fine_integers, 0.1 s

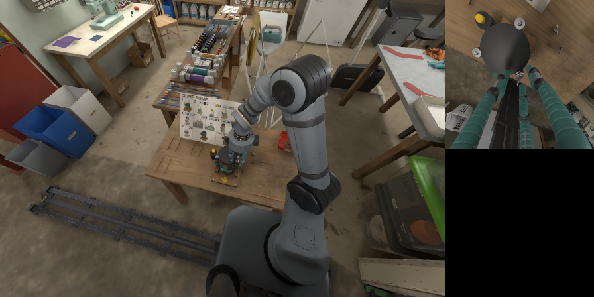R 400 210 216, 0 -1 -100, 95 -30 0, 44. Base. Head 15 57. Camera 7 186 915, 52 14 -84, 25 -97 0
39977,21025,21583,25249,18595,-41,4447,0,0,0,2539,9996

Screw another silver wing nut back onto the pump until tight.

39964,21025,21776,25241,18598,-53,4442,0,13,0,2535,9995
